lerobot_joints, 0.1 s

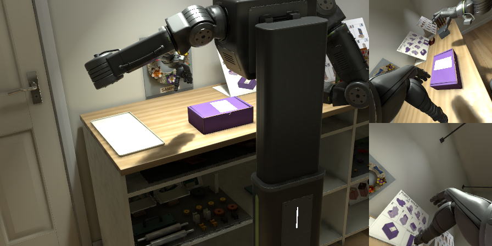R joints -33 21 -21 128 82 45 -81, 388 -211 1057, 85 -24 -47, 45 -13 88, 78, tips 12 -6 104, 17 84 105, 4 85 105, -11 85 103, -23 84 88. L joints 27 68 -45 138 61 -57 8, 365 162 1065, 0 0 -100, -59 81 0, 81, tips 12 10 103, 17 -88 104, 3 -89 106, -11 -89 102, -24 -87 86. Torso joints 882. Base. Camera -1139 696 1597, 87 -30 -40, -36 -93 -7
{"right_j1.pos": -33.0, "right_j2.pos": 20.7, "right_j3.pos": -21.2, "right_j4.pos": 128.0, "right_j5.pos": 81.7, "right_j6.pos": 45.3, "right_j7.pos": -80.8, "right_grip.pos": 97, "right_thumb_x.pos": 12.1, "right_thumb_y.pos": -6.2, "right_thumb_z.pos": 104.2, "right_index_x.pos": 17.4, "right_index_y.pos": 84.3, "right_index_z.pos": 105.3, "right_middle_x.pos": 3.6, "right_middle_y.pos": 84.7, "right_middle_z.pos": 105.4, "right_ring_x.pos": -10.7, "right_ring_y.pos": 84.8, "right_ring_z.pos": 102.6, "right_little_x.pos": -23.0, "right_little_y.pos": 84.3, "right_little_z.pos": 87.7, "left_j1.pos": 26.7, "left_j2.pos": 68.0, "left_j3.pos": -44.5, "left_j4.pos": 138.1, "left_j5.pos": 60.6, "left_j6.pos": -57.4, "left_j7.pos": 7.7, "left_grip.pos": 100, "left_thumb_x.pos": 12.2, "left_thumb_y.pos": 9.8, "left_thumb_z.pos": 103.4, "left_index_x.pos": 17.3, "left_index_y.pos": -87.8, "left_index_z.pos": 104.3, "left_middle_x.pos": 3.2, "left_middle_y.pos": -88.9, "left_middle_z.pos": 105.6, "left_ring_x.pos": -10.6, "left_ring_y.pos": -88.7, "left_ring_z.pos": 102.2, "left_little_x.pos": -23.7, "left_little_y.pos": -87.4, "left_little_z.pos": 86.0, "t1.pos": 882.2, "forward.pos": 0.0, "left.pos": 0.0, "turn_left.pos": 0.0}

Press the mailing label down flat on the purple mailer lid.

{"done": true}
